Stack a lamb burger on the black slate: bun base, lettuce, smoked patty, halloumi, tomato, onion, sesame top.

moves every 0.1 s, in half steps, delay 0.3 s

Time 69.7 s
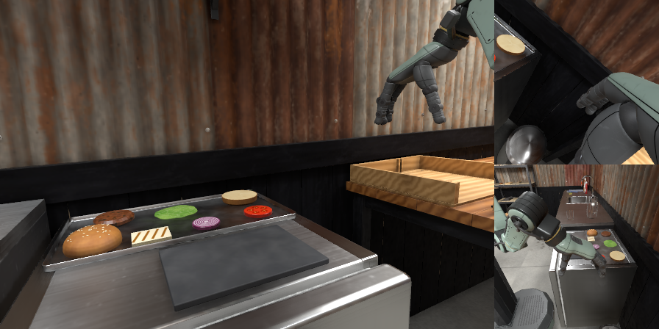C509 R599503417500600500450500586115t519487648i527625649m505626650r484626645e593492326

hold
R500504500
R500514500e500514500
R500526500e500528500
R500538500e500538500
R500546500e499542497
R500550500e498544495
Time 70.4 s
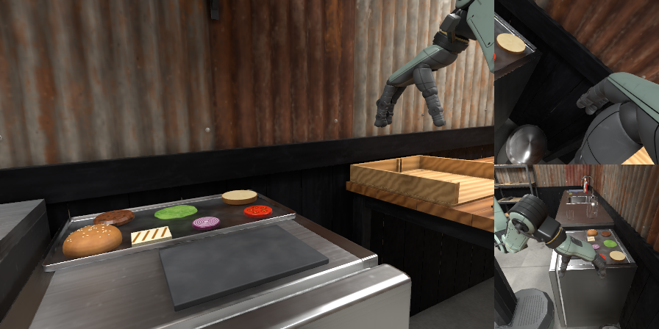C509 R599506417500600500450500586115t519487648i527625649m505626650r484626645e593495326

R500544500e499542497
R500538500e500540500
R500538500e500540500
R500538500e500540500
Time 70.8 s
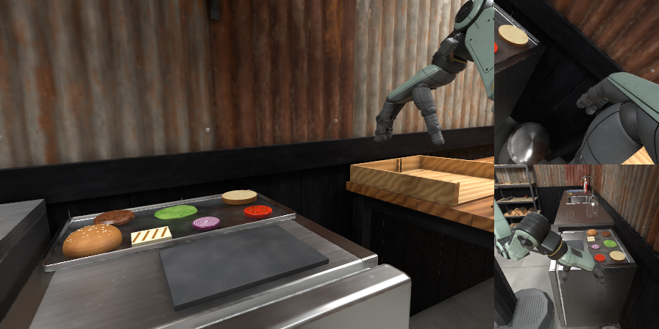C509 R599517417500600500450500586115t519487648i527625649m505626650r484626645e593505326

R500538500e500540500
R498538499e500540500
R498540499e500540500
R500538500e500540500
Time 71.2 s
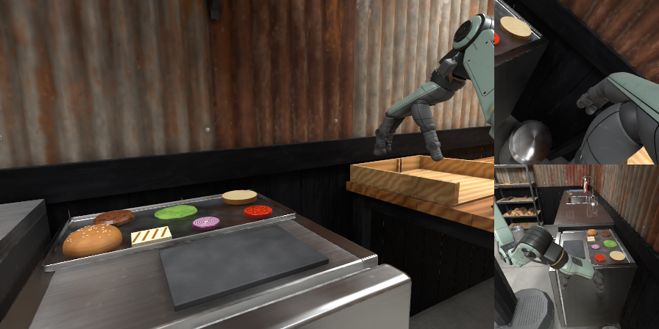C509 R599525418500600500450500586115t519487648i527625649m505626650r484626645e593514326

R500540500e500540500
R500538500e500540500
R500532500e501538503
R500518500e502528505
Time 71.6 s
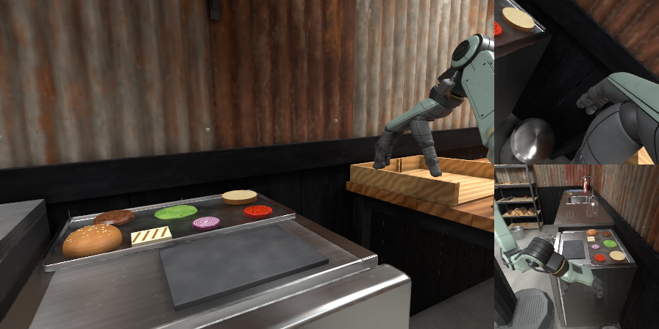C509 R599534418500600500450500586115t519487648i527625649m505626650r484626645e593522326

hold
hold
hold
hold
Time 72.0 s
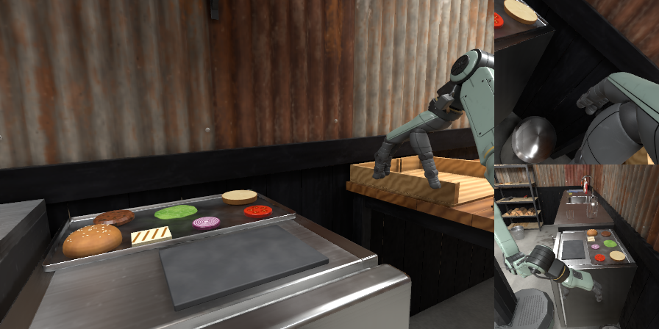C509 R599539418500600500450500586115t519487648i527625649m505626650r484626645e593528327

hold
R500502500
Ri498500500m500489500r500496501
Ri496500500m500459491r500473498
Ri494500499m501435465r501433476
Ri494500499m503444447r502431446
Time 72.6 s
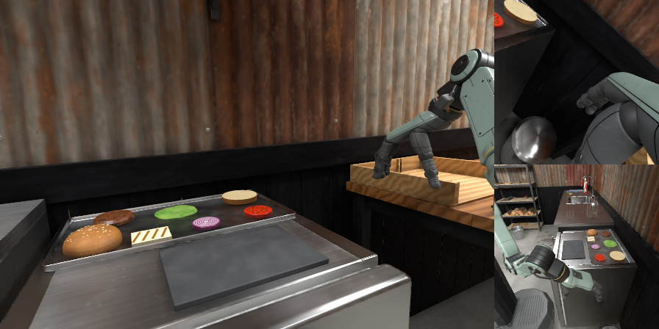C509 R599539418500600500450500586115t519487648i527625649m505625650r484626645e593528326

Rm501472457r503458440
Rm501494478r502489461
Rm501499490r501501487
Rr500500496
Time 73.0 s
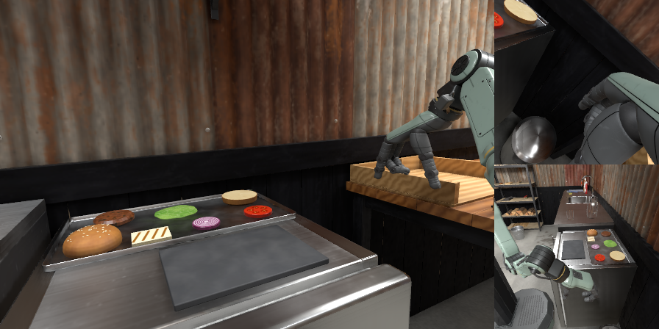C509 R599539417500600500450500586084t519487647i521625648m507555606r485552606e593528326

R498500499t500502501i500498501
R483500504500498500500t500501500i500500501
R464502510500496500500r500500499
R441502516500492500500
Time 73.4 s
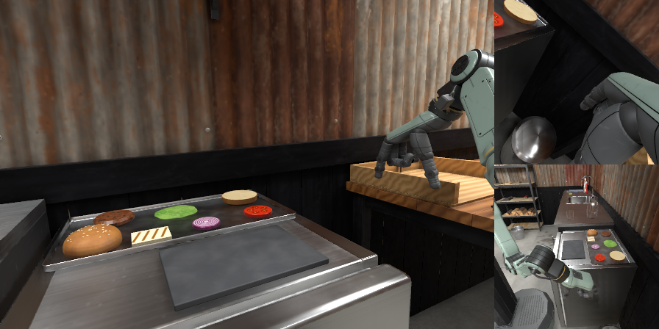C509 R599539417500600500450500586083t519487647i519625648m508553590r487549581e593528326

R420502521500488500500
R408504523500486500500
R405504524500484500500
R403502526502482501500
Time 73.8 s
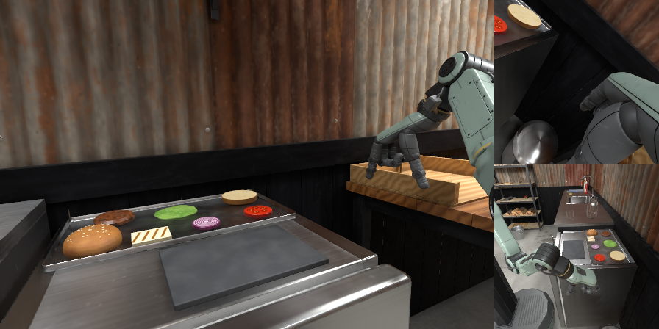C509 R589539420500600500446500584081t520488647i519623649m508553590r486548580e588528329

R400502527502480501500
R403504526500480500500
R403504526499480502500
R403502526501478503500
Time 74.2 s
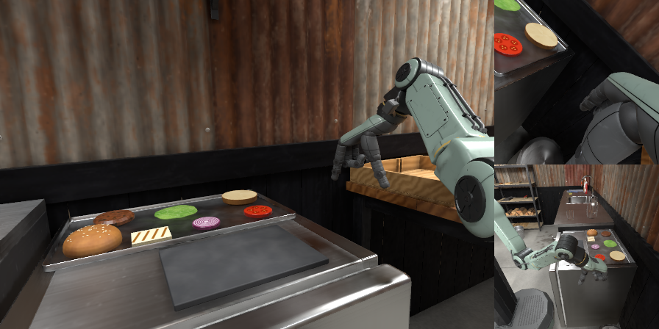C509 R568540426501600500435500576081t520488647i519623649m508553590r486548580e580526334

R402502528502478501500
R403502526502480501500
R403502526501480503500
R403502526501480503500
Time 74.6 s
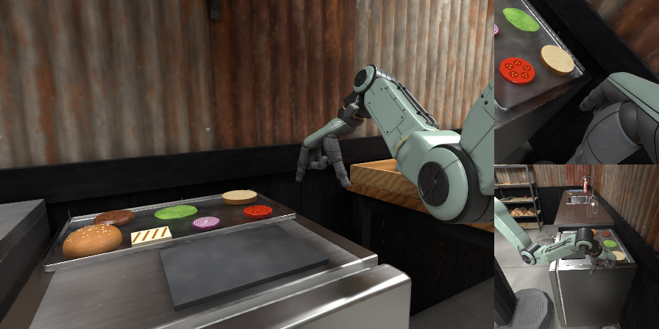C509 R546541432501600500423501564081t520488647i519623649m508553590r486548580e572521341

R402502528502480501500
R403504526502482501500
R405504526502484501500
R414502524502486501500
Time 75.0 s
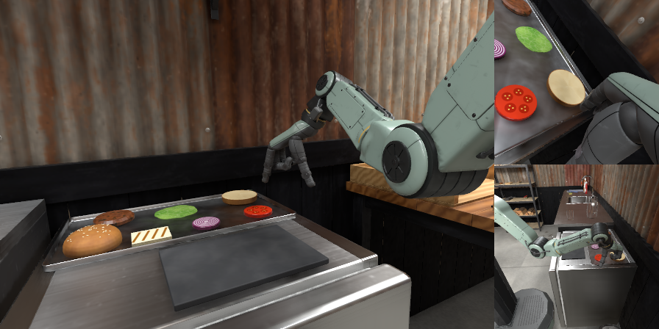C509 R524542438500600499414501551081t520488647i519623649m508553590r486548580e562513348

R426500521501490503500
R442500517501494503500
R459500512502494501500
R478500507
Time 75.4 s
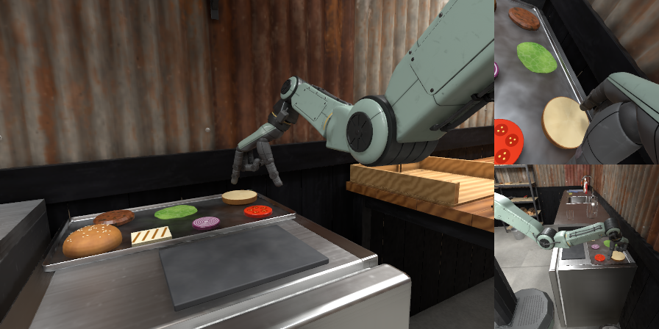C509 R504542443501600499409501541081t520488647i519623649m508553590r486548580e553502355

hold
hold
R502500501
hold
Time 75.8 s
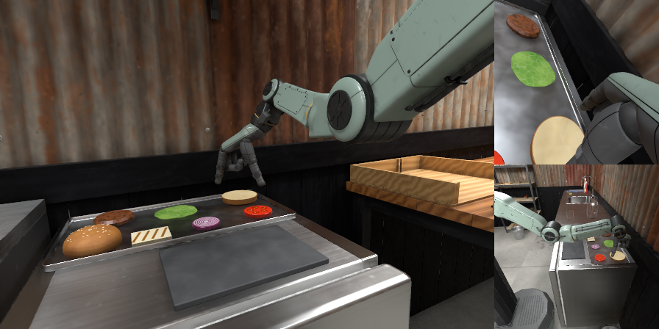C509 R496543445501600500407501537081t520488647i519623649m508553590r486548580e550498357

R502508501
R504526501
R504542501
R502548501
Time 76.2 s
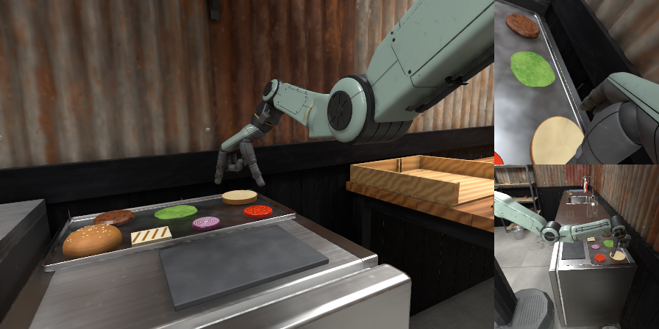C509 R496543446500600500407500538081t520488647i519623649m508553590r486548580e550498357

R502544501
R501534498
R501520498
R500508500
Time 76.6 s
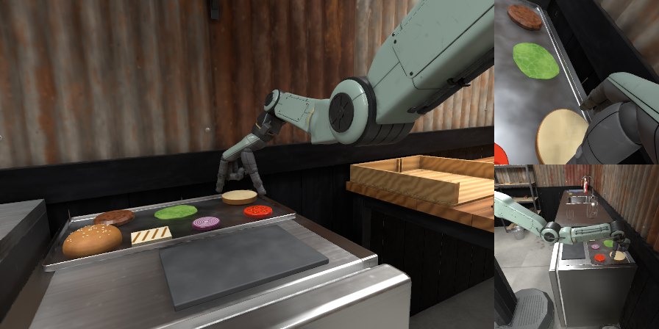C509 R496552446500600500407500538081t520488647i519623649m508553590r486548580e550499357

hold
hold
Rt500504501i500497501
Rt500507501i500494501
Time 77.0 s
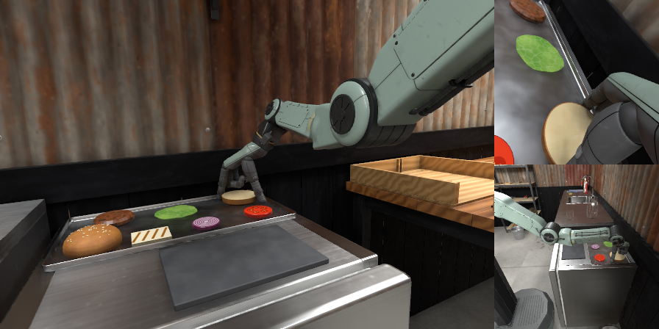C509 R496555446500600500407500538081t520488647i519623649m508553590r486548580e550500357

Rt500511501i500490501
Rt500512501i500488500
Ri500493500
Rt500506501i500493501
Rt500498500i500494501m500500499
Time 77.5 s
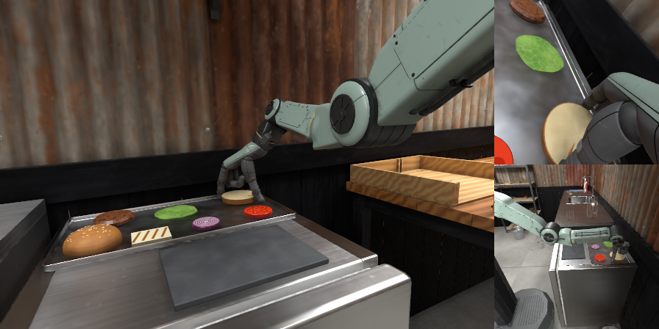C509 R496555446500600500407499538070t520496648i519617649m508553590r486548580e550500357

Rt500504501i500490502m500500497r500500497
Rt500509501i501486501m500499496r500500496
Ri501487501m500500496
Rm500500496r500500497
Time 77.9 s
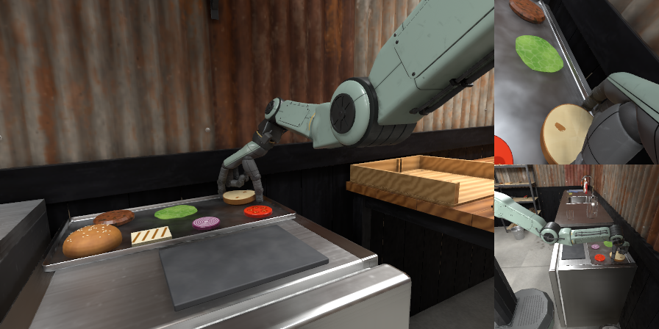C509 R496554446500600500407500538067t519496649i519612650m508553589r486548579e550500357

Rt501507500i501491500m500500496r500500497
Rt501507500m500500496r500500497
Ri501491500m500500496r500501497
Ri500494500m500500496r500501497
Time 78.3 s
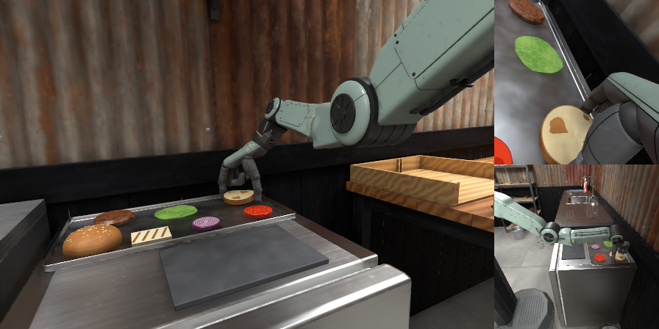C509 R496554446500600501407499538057t519502650i519604650m508553583r486549574e550500357

Rt500503500i500496500r500501497
R501508498t500502500i500497500m500501499r500501499
R501500498t500501500i500498500m500500502r500500501
R501486498m500500504r500500503
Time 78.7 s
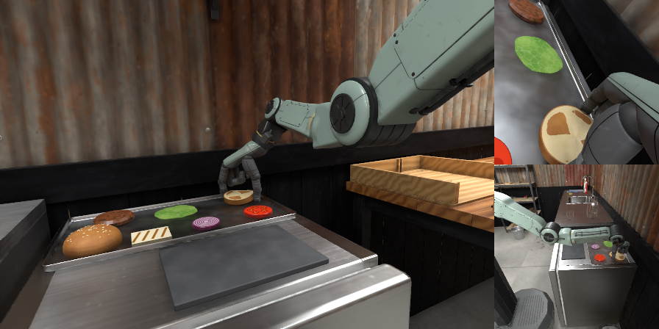C509 R496554446500600501407499538054t520504649i519601650m508553578r486550570e550499357

R500466494t500499500i501500500m500499505r500499504
R501446481m500500505r500499504
R501448462m500500504r500499504
R502468443m500500503
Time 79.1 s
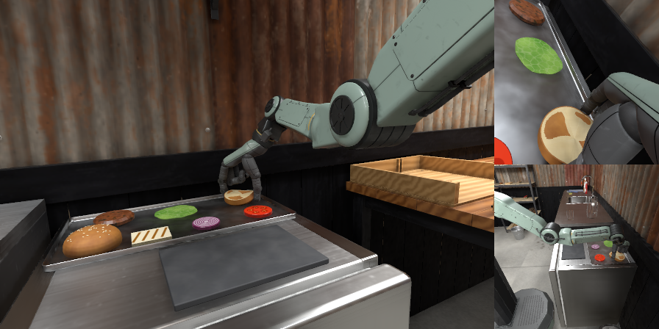C509 R496551445500600500407500538054t520504649i519601650m508553582r486550573e550500356

R501488430m500500502r500500502
R502498422m500500502
R501500411i499499500r500500501
R503500401
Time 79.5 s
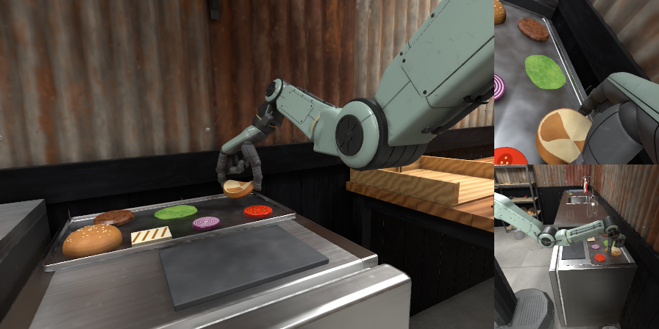C509 R497543434500600501407500538055t520503649i520602650m508552586r486549577e551510348

R502502396
R501502394
R502502392
R502502392
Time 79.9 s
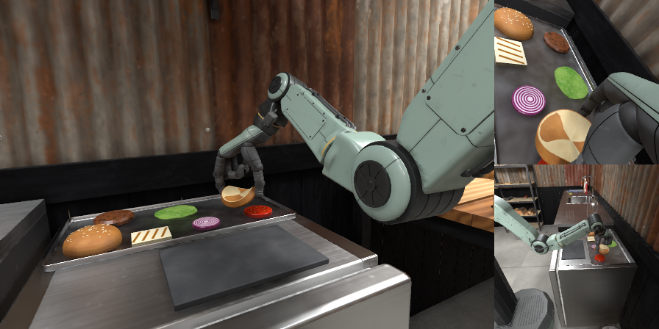C509 R497543413500600501408499538055t520503649i519602650m508552588r486549578e553524333

R502502392
R503500394
R502500396
R501504404
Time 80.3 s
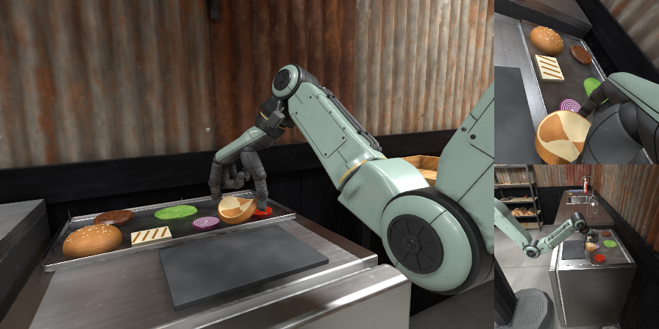C509 R498543389500600501408499538055t520503649i519601650m508552588r486549578e556534316

R502510415
R501520434
R500532460
R499536478
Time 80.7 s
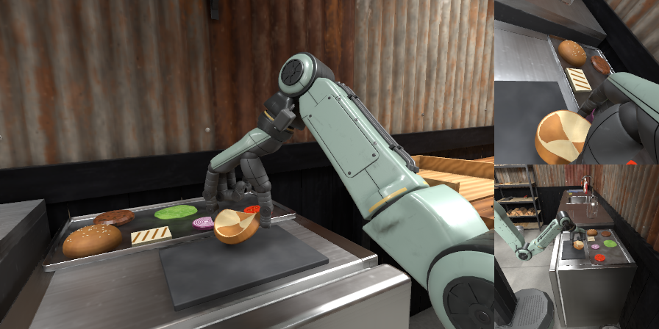C509 R498544368500600501408500538055t520503649i519601650m508552588r486549578e560540301

R501532492
R501522498t500499500i500501500
R500510500t500495500i500507501m500500501r500500501
Rt500490500i500516500m500500502r500500502
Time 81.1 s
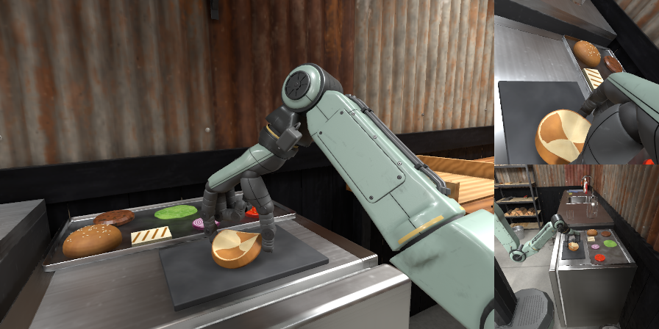C509 R498551362500600500407500538055t520503649i519601650m508552588r486549578e563542294

Rt500490499i501517499
hold
hold
hold
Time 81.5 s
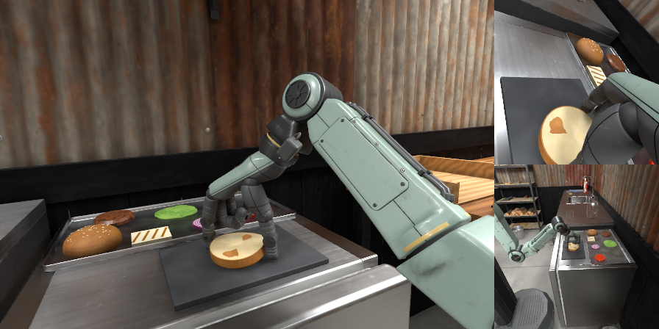C509 R498552362500600500407500538073t519493649i519617650m508552589r486549579e564542293

Rt500499500
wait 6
R499480504t500505500i499495500
R495460509t500508500i499492500
R478454530t500510500i500490500
